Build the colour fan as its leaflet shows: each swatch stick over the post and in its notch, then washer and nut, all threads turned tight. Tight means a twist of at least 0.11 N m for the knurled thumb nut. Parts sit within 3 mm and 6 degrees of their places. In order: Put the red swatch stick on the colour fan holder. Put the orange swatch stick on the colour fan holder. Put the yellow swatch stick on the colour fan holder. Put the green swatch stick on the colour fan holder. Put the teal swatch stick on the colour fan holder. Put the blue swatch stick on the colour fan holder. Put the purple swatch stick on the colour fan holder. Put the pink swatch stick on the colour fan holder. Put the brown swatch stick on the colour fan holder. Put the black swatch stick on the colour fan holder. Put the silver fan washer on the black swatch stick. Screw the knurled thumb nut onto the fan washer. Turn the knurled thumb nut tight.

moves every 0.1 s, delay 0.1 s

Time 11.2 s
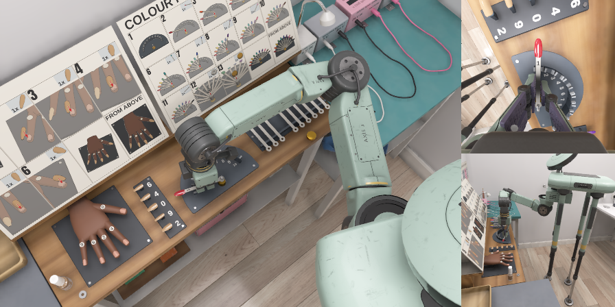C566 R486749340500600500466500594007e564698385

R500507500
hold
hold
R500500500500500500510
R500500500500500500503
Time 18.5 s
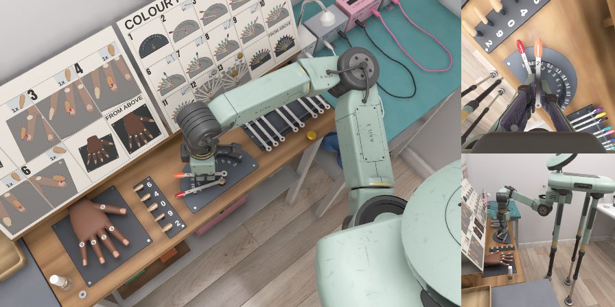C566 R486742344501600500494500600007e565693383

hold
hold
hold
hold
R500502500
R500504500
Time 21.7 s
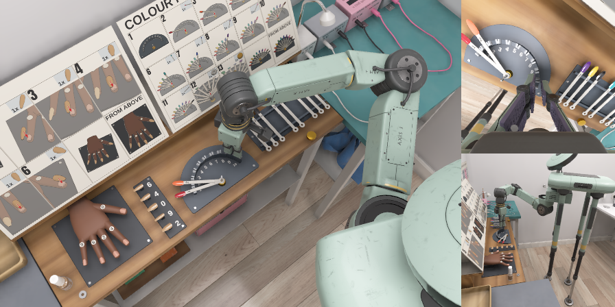C566 R508740364500600500546500589010e598692381

R526500523500518499500
R526500524500518499500
R526501524500518500500
R522507520500515500500
R517517515500512500500
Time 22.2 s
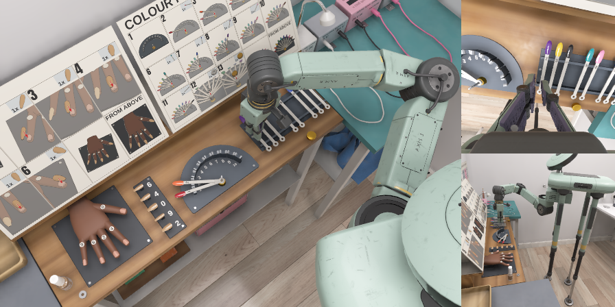C566 R522741377499600500573501568010e613693376

R510521509501507499500
R504517504501503499500
R501510501
R500504500
hold
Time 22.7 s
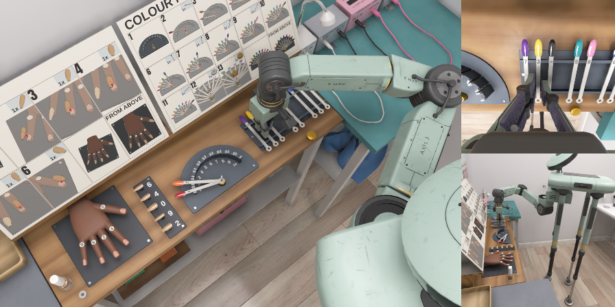C566 R525749380500600500579500561010e615696376

hold
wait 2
R500504500
R500507500500501500500
R500508500
R500506500
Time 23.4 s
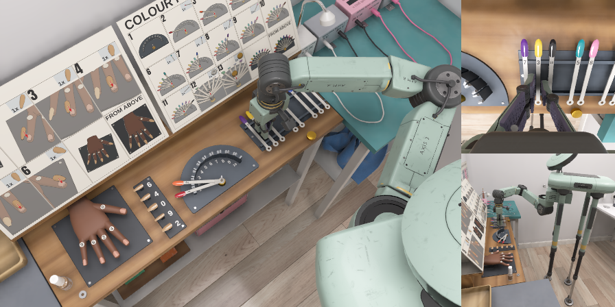C566 R525751380500600500579500561010e615697376

R500503500
R500501500
hold
hold
R500500500500500500490
hold
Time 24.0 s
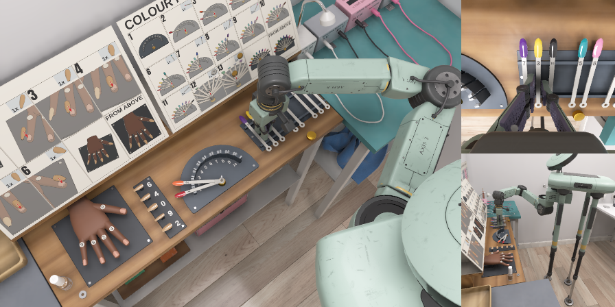C566 R525752380500600500579500561010e615698376

hold
hold
hold
hold
R500496500
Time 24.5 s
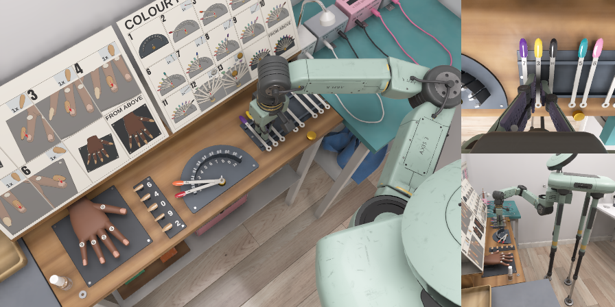C566 R525752380500600500579500561007e615698376

R500489500
R496480496500498500500
R489473490500494500500
R479475483500490500500
R471486476499486500500e470488509
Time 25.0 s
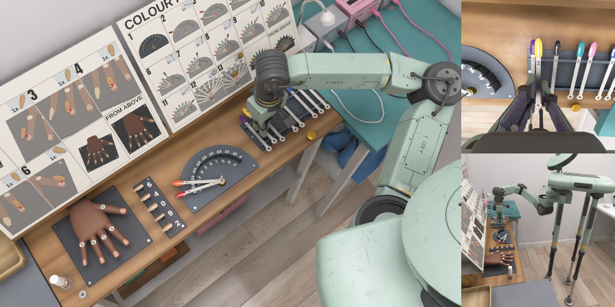C566 R521741376500600501574500567007e610693377

R466496472499483500500
R465500472500482500500
R466500472500483500500
R466500472500483501500
R466500472500483501500
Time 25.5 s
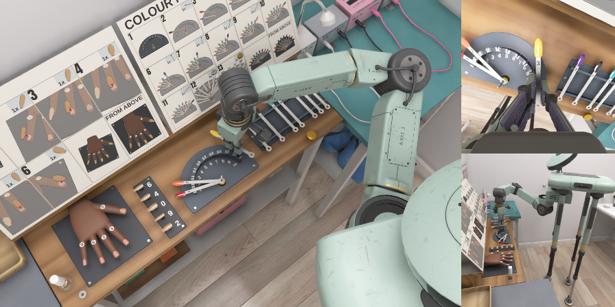C566 R502740361500600500549500587007e589690382

R466500471500482500500
R469501474500484500500
R473502478499486501500
R481504484499490501500
R488506490500494501500
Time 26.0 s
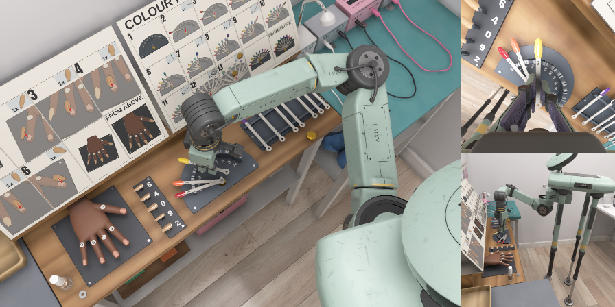C566 R487741348500600500523500597007e569690383

R494505495
R498502498500499500500
hold
hold
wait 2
R501502501
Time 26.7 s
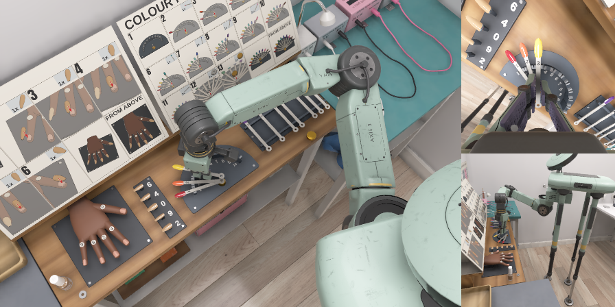C566 R485743346500600500521500598007e567691383

R501504501
R500505501
R500507500
R500510500
R500513500
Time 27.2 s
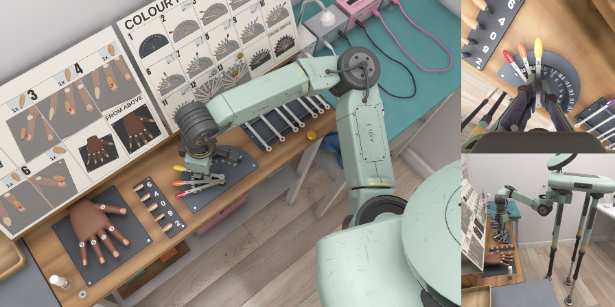C566 R486746347500600500521500598007e568692384

R500512500
R500508500
R500504500
hold
hold
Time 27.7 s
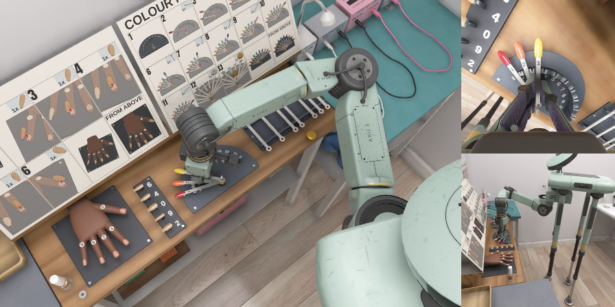C566 R486750347500600500521500598007e568694384

R500500500500500500510
R500500500500500500503
hold
hold
R500499500
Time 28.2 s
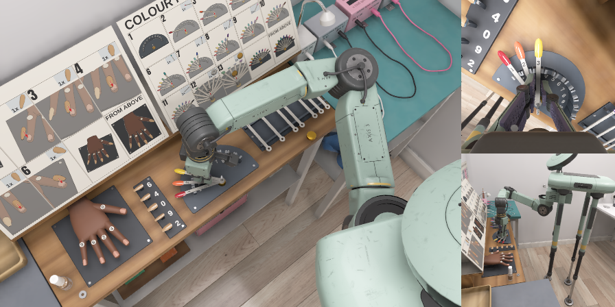C566 R486750347500600500521500598010e568694384

R500491500
R502483502500501500500
R513478510500504500500
R526478520500507500500
R535487529500509500500
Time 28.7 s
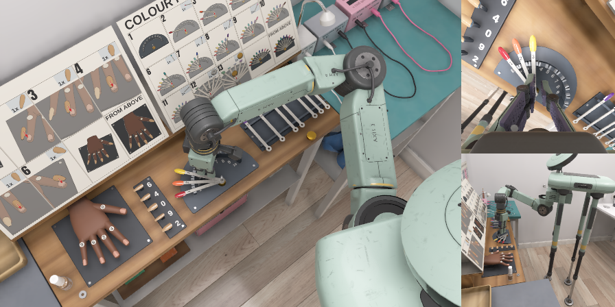C566 R491741351500600500527500596010e575691383

R541496533500510500500
R543500534500511500500e553504494
R544500535500512499500e551504491
R543500534500511499500e548504488
R542501534500511499500
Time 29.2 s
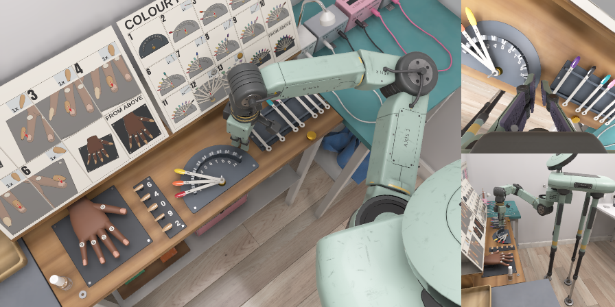C566 R514740370499600500546500589010e603693380

R543500534500511499500
R544500535500511500500
R544500535500512500500
R543500535500512499500
R543500535501511499500
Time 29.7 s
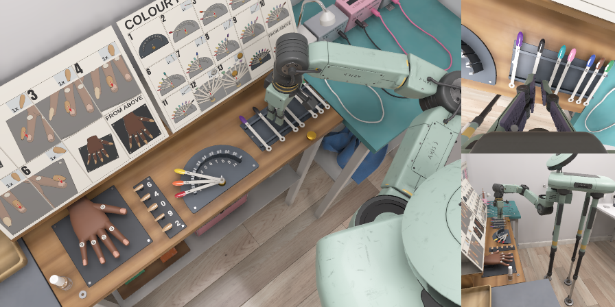C566 R538740389499600499564501577010e624698371

R543500534501511499500
R542501533500511499500e523493480
R541503533500511500500e520486479
R533511527501508500500e515495485
R523519519501506499500
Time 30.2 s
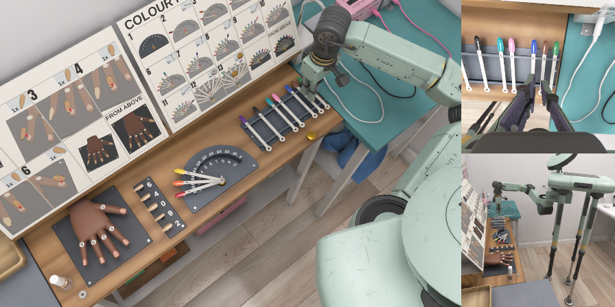C566 R560742406499600500577501563010e636697361

R511520509
R503515503
R500508500
hold
hold
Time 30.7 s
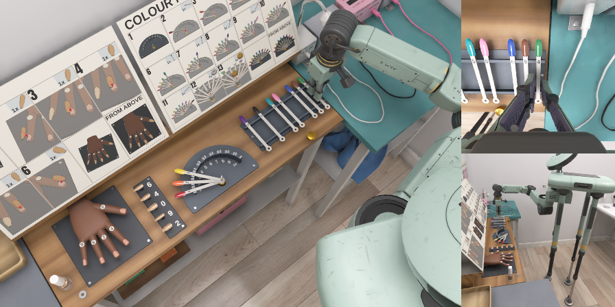C566 R562749409500600500579500562010e638700360

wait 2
R500504500
R500507500
R500508500
R500506499
hold
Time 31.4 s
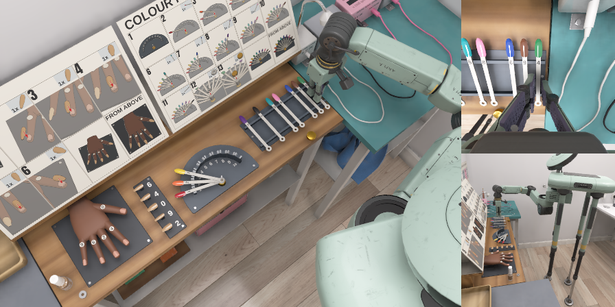C566 R562751409500600500579500562010e638701360

R500501500
hold
hold
R500500500500500500490
hold
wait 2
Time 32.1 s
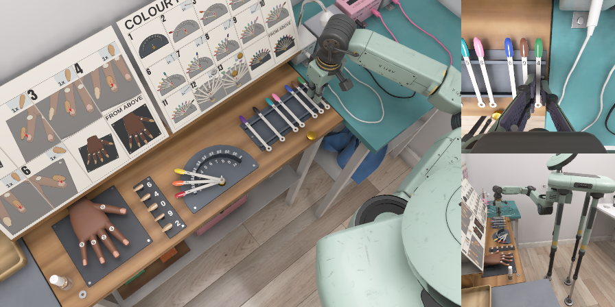C566 R563752409500600500579500562008e638701360

hold
hold
R500499500
R500492500
R498484499
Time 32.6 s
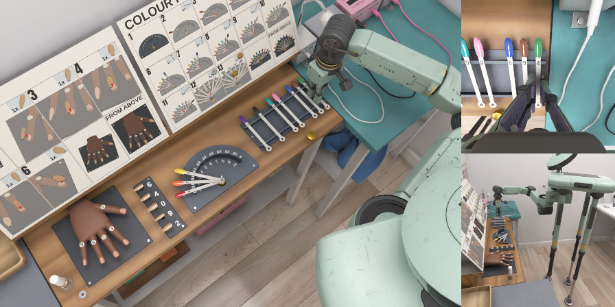C566 R563752409500600500579500562007e638700360

R490476493500499500500
R481472485500497500500
R469479476500495500500
R462493471499494500500
R459500469499493500500
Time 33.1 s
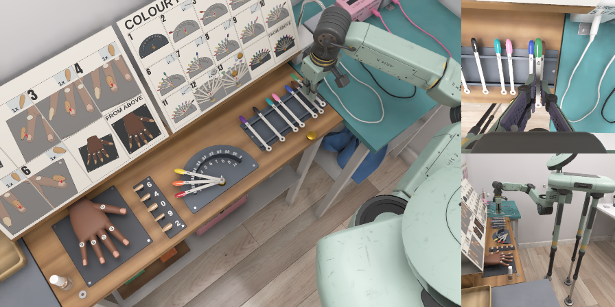C566 R552740401500600501576499566007e632694364

R458500468500493501500
R458500468500494501500
R459500468499494500500
R458500467499493500500
R458500469500493501500
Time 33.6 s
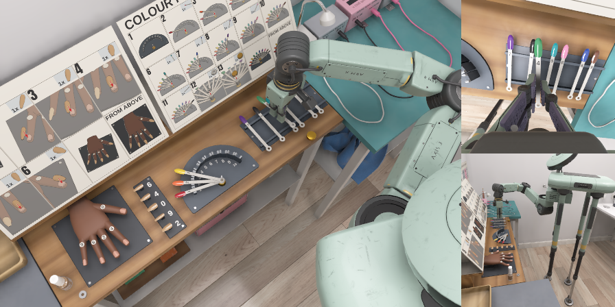C566 R530740383501600500567499574007e616690373

R458500468500493501500e463490514
R458500467499494500500
R459500469499494500500
R458500469500493501500
R459500469500493501500
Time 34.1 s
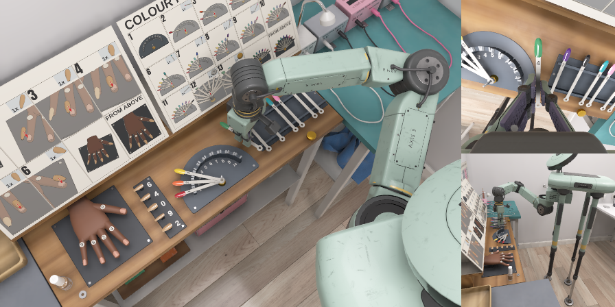C566 R507740366501600500557500582007e593686380

R460500469500494501500
R464501472500495501500
R472503478500496501500
R481505486500497501500
R490506492500498500500
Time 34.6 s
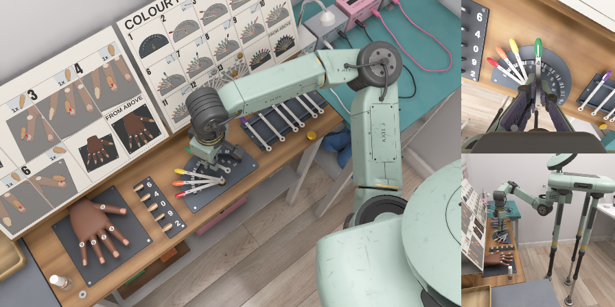C566 R488741351500600500548500588007e572684381

R496504497
hold
R500500500
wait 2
R500501500
R500502500
